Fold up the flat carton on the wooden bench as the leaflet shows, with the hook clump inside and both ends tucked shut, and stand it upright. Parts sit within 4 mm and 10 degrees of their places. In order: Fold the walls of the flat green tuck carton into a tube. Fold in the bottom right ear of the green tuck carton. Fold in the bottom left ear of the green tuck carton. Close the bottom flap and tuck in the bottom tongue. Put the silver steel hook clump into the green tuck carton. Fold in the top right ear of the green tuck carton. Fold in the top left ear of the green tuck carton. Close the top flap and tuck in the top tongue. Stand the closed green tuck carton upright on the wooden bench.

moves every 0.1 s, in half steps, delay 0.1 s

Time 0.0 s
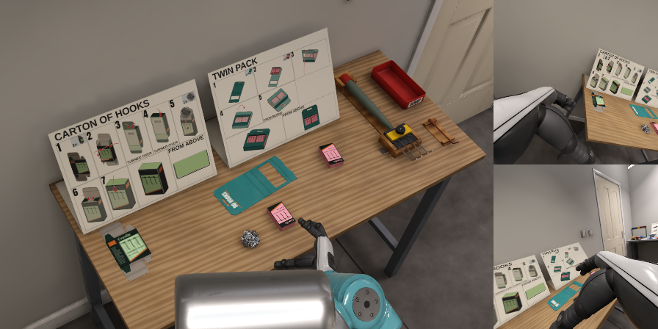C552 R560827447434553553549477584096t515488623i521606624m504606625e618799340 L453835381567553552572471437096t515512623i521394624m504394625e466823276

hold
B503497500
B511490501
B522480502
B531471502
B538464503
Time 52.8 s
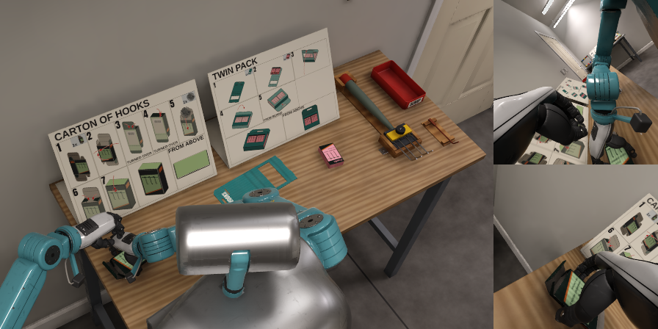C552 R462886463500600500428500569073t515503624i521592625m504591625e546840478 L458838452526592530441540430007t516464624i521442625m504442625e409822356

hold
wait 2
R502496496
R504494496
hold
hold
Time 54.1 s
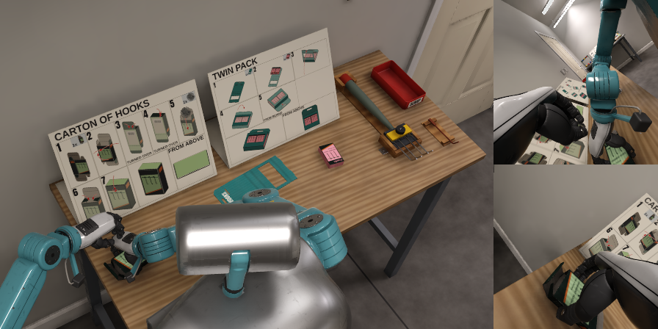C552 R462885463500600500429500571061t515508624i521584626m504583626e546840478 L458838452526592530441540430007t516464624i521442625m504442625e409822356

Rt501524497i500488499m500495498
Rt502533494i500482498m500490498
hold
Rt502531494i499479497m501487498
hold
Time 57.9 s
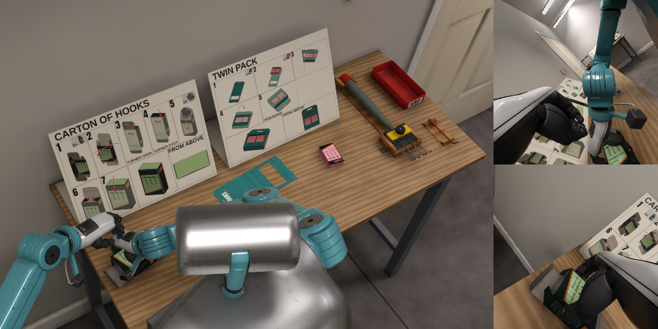C552 R462882463501600498429502571057t515510625i521581625m504581625e546839479 L458838452526592530441540430007t516464624i521442625m504442625e409822356

hold
hold
R500510500e498496502
R500518500t500532494m501489498
R500518502
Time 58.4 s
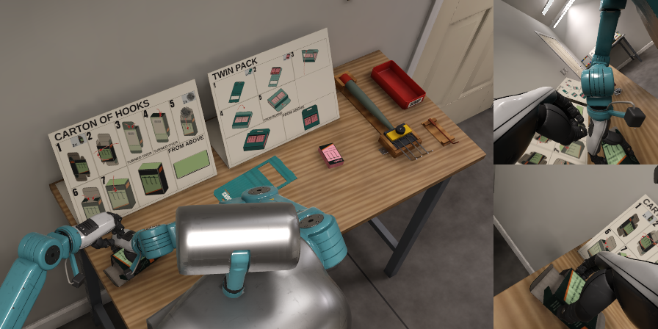C552 R462883463501600498429502571057t515510625i521581625m504581625e545838479 L458838452526592530440540430007t516464624i521442625m504442625e409821356

R500514500
hold
R500502500
hold
hold
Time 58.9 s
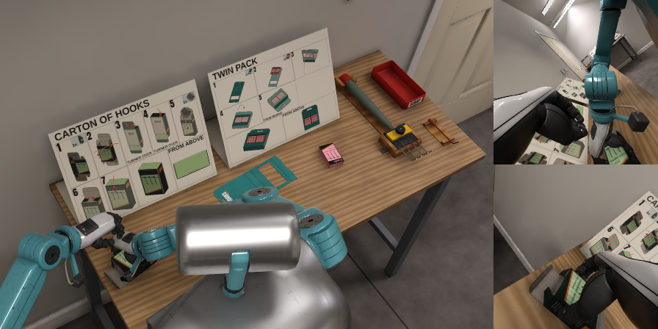C552 R462885463501600498429502571056t514510625i521581625m504582625e546839479 L458838452526592530441540430007t516464624i521442625m504442625e409821356

Rt502524497i500485498m500491499
Rt501508500i500495500m500497500
Rt500499500i500501500m500501500
Rt500499500
Rt500499500i500502500m500502500
Rt500499500i500502500m500502500
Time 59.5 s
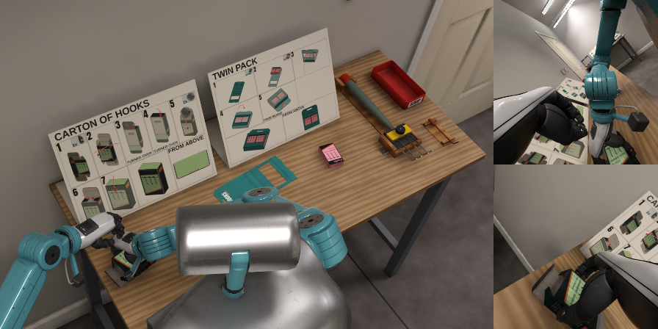C552 R462885463501600498429502571062t514506625i521583625m504583625e546839479 L458838452526592530441540430007t516464624i521442625m504442625e409821356

Rt500496500i500506500m500506500
Rt501494499i500507500m500507500
Rt501496500
Rt501499500m500502500
Rt501501500
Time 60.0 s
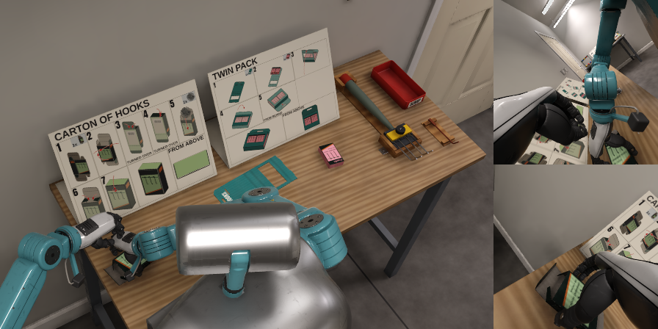C552 R462885463501600498429502571074t515501624i521590625m504590625e546839479 L458838452526592530441540430007t516464624i521442625m504442625e409821356

hold
Rt500501500
R500498500504500502500
R500498498508500505500
R500498498506500505500
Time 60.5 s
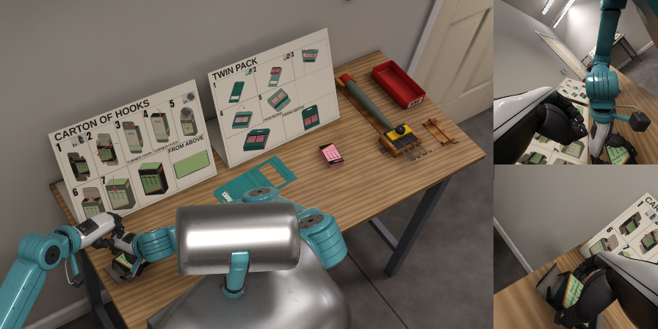C552 R462885463499600501429499571073t515503624i521590625m504590625e546839478 L458838452526592530441540430007t516464624i521442625m504442625e409821356

hold
hold
hold
R502502498498498498500t500505500i500495500m500494500
R504504496t500511500i500489500m500489500
R504502496498498500500t500512500i500488500m500488500
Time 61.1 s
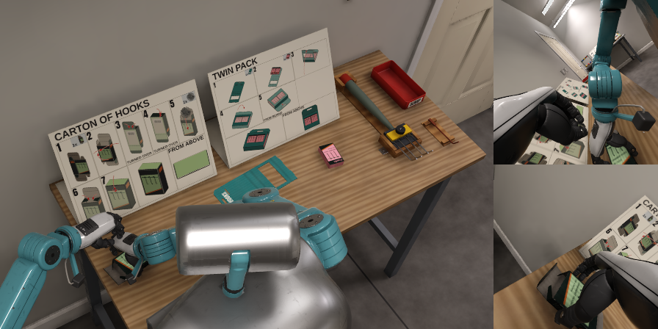C552 R463885462499600501429499570063t515507624i521586625m504585625e546839478 L458838452526592530441540430007t516464624i521442625m504442625e409821356

R502502498t500506500i500488500m500488500
Rt500510500i500495500m500498500
Rt501523498i500490499m500496499
R500498500t502535495i499485498m500494498
R500494500t502533495i499483498m500492498
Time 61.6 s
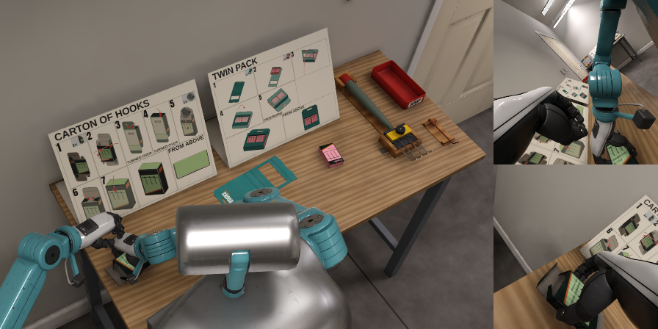C552 R463885462499600500428499570059t515509625i521583626m504583626e547840479 L458838452526592530441540430007t516464624i521442625m504442625e409821356

R500484500t502532494i499480497m500488498
R500478500i500479497
R500484500
hold
hold
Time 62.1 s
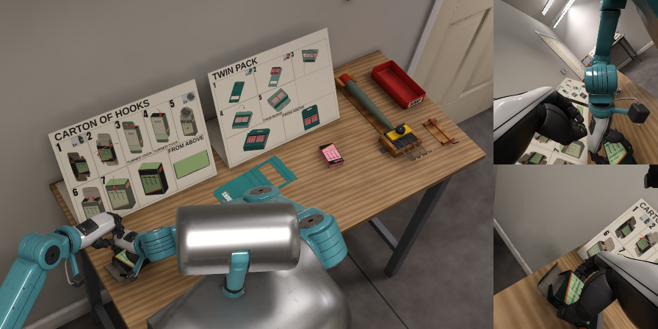C552 R463881462499600500428499570058t515510625i521583626m504583626e546839479 L458838452526592530441540430007t516464624i521442625m504442625e409821356

hold
R504486502489498509500
R508470505480496520500
R511464507475496523500
R510466505473496523500 L500502500
R508466505473496525500e558490518 L496508498502500498500
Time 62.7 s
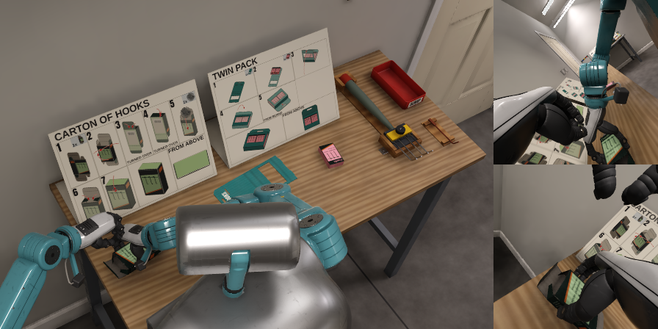C552 R464875463486598486427499568058t515510625i521583626m504583626e557838483 L458838452526592530440540430007t516464624i521442625m504442625e409822356

R510466505473496525500 L494516495504500496500
R510466505475496523500 L495520493507500495500
R510468505475496523500 L495520493507500495500
R510468503473496525500 L493520493507500495500
R510468505473496525500 L494518495507500493500
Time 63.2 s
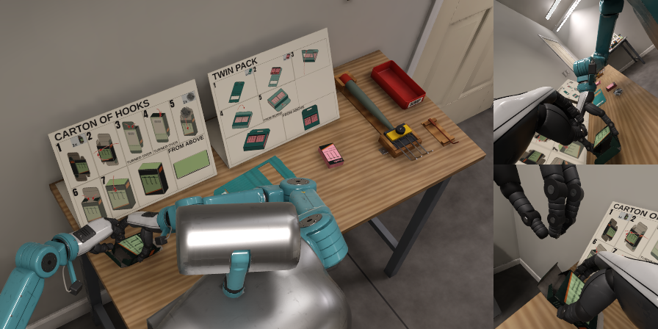C552 R466866463466586463424498565058t515510625i521583626m504583626e572836486 L457842450529589535442545432007t516465624i521442625m504442625e410825351

R508468505475496523500 L495520493507500493500
R508470505478496522500 L495518493507500495500
R506482503484498514500 L496512496
L500504500502500498500
R500500500
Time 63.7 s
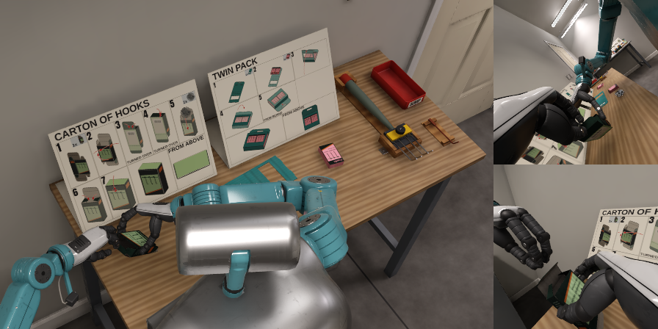C552 R467858463453571447423497564058t515510625i521583626m504583626e580834486 L456846449533586539444551435007t516465624i521442625m504442625e412828347

L500500500500500500500
L500502500
L503510506500500498500
L509518513
L511518513502500498500
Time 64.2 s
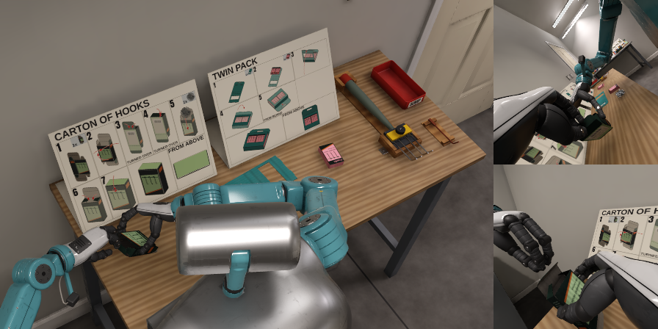C552 R467858463453570447423497564058t515510625i521583626m504583626e580834486 L457848451535585539445552435007t516465624i521442625m504442625e413830348

L509512511
L509508511498500500500
L509506511496500502500
L511504513493500505500i500499500m500499500
L513504513491500509500m500498501
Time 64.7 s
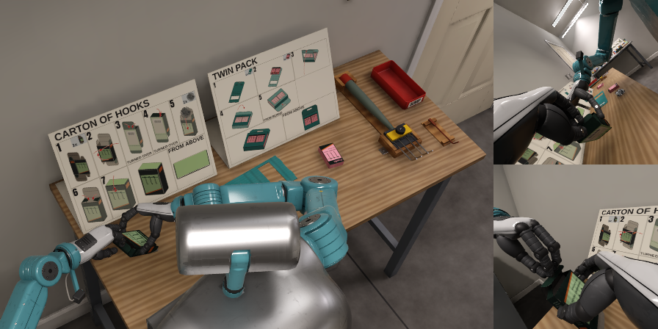C552 R467859463453571447423497564058t515510625i521583626m504583626e580834486 L459850454534586538444550434007t516465624i521442625m504443625e414831352

L513506513489500509500m500498501
L509506511491500509500
L505502507493500505500
L502502502t499500500
hold
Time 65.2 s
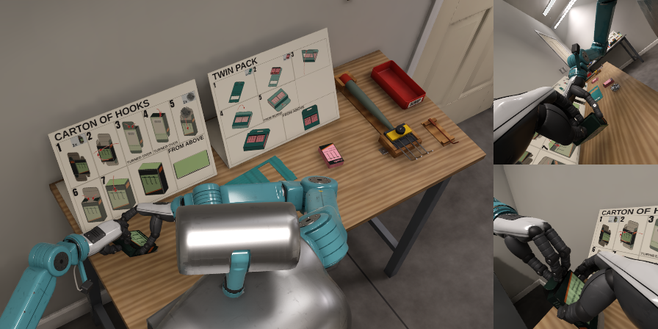C552 R467858463453571447423497564058t515510625i521583626m504583626e580834486 L461851456528591531442542431009t515465625i521441625m504441626e413829358

L500500500m499500500
hold
hold
L500502500500498502500
L502506500
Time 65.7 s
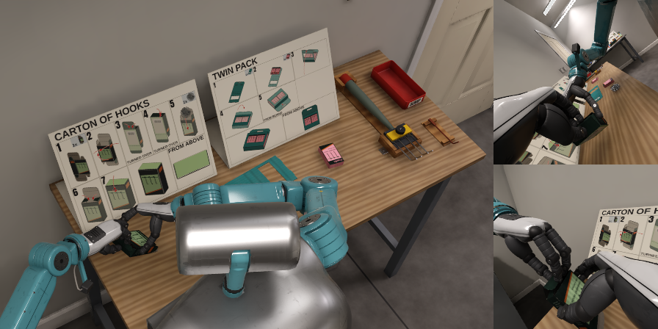C552 R467858463453571447423497564058t515510625i521583626m504583626e580834486 L461851456528591531442542430009t515465625i521441625m503441626e413829358

L504506500504500496500m501500499e499502494
L504508498509500491500
L500508498515500488500
L500508498522500482500t501499500m500501500
L500508498524500480500i500501500
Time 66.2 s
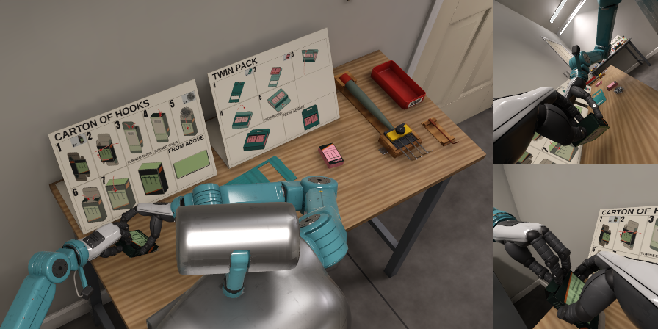C552 R467859463453571447423497564058t514510625i521583626m504583626e580834486 L462853456536584541446554436009t515465625i521441625m504441625e415833353

Rt504531494i499479497m501488497 L500508498522500482500
R498498500 L502504500518500486500i499502500
L502500502511500489500m500502500
L504490502498500502500
L506482505487500513500
